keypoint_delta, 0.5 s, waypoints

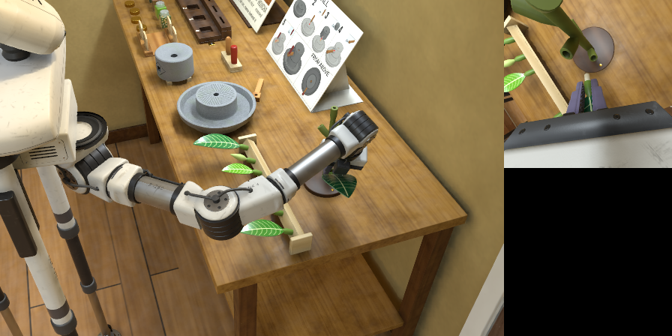R 209 967 1043, -15 92 37, 98 17 -3, 14. Base. Camera 1088, 0 68 74, 100 -1 0

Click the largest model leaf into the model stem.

R536512525498504486471499493 B500500500
